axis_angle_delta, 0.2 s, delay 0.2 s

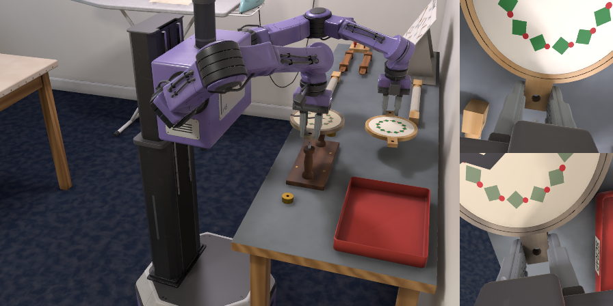R 388 -70 939, 0 0 -100, 100 6 0, 27. L 560 297 864, 0 0 -100, -99 -17 0, 27. Base. Camera 682 -1299 1598, -35 79 -50, 92 39 -2

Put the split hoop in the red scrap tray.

right position: 2.6 -2.4 0.3; rotation: 0.97 -0.22 0.09 0.1; gripper: 0.0
left position: 0.0 0.0 0.0; rotation: -0.66 -0.73 -0.17 0.1; gripper: 0.0
